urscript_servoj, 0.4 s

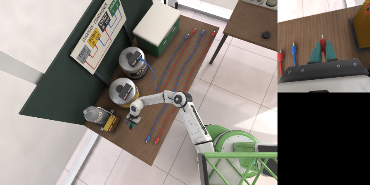R joints 78 88 -125 78 -32 47 -96, 812 -230 89, 32 57 -76, 87 -49 0, 17. Torso joints 398. Base. Camera 534 -130 1436, 15 -26 -95, -99 2 -16
servoj([1.3548, 1.5289, -2.1823, 1.3573, -0.5628, 0.8131, -1.6789])
rq_move(208)
set_torso([0.398])
set_base([0.000, 0.000, 0.0000])

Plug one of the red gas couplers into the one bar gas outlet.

servoj([1.4256, 1.5475, -2.1957, 1.5215, -0.5716, 0.5192, -1.4356])
rq_move(255)
set_base([0.000, 0.000, -0.0001])
